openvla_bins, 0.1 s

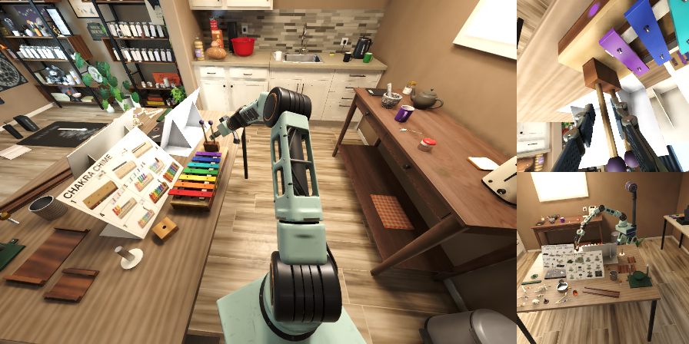R -235 -200 942, -63 13 77, -59 57 -58, 30. Base. Camera 1494, 0 -70 -71

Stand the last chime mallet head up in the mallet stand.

134 125 119 128 128 128 56 128 128 128
